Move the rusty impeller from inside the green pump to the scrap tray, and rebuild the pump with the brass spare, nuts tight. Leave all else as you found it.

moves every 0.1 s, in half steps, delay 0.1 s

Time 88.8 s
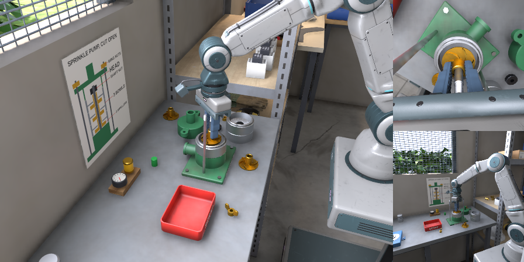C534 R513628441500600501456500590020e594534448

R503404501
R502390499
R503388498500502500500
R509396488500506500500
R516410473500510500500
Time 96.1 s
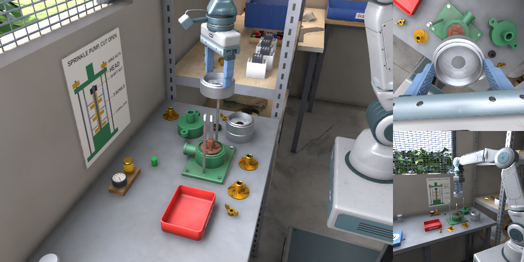C534 R518587448500600500455500589079e606529448

R565498586
R564520585
R557546577
R550564565
R534586547
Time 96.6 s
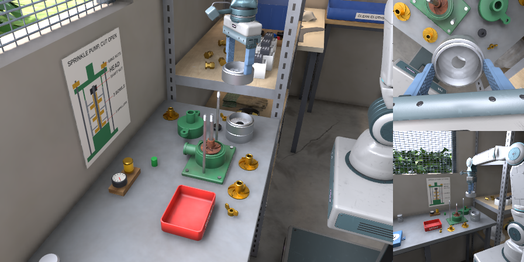C534 R534595468500600500456500590079e619526449

R519600526
R506606510
R502602503500498500500
R500584500
R500560500
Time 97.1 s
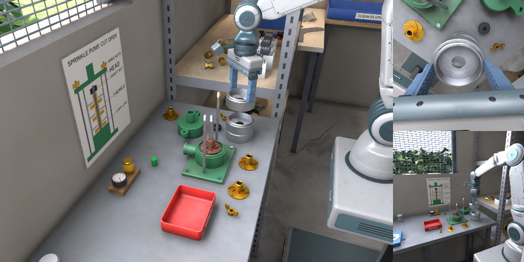C534 R536620471500600500455500589079e614527451

R500530500
hold
hold
hold
R504508507
R508518516
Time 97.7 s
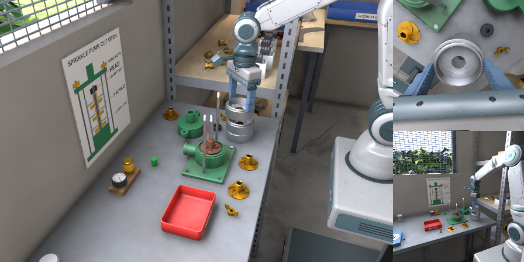C534 R536624471500600500455500589079e613527452

R510528520
R507528515
R504526507
R503520501
R500512500
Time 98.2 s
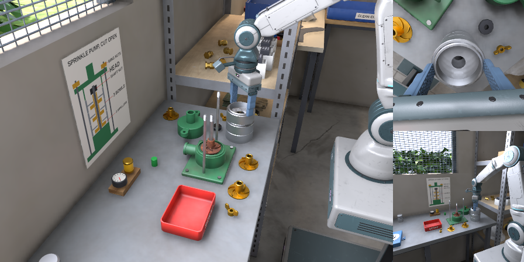C534 R538631474500600500455500589079e611528453

R500504500500500500514
hold
hold
hold
hold
hold
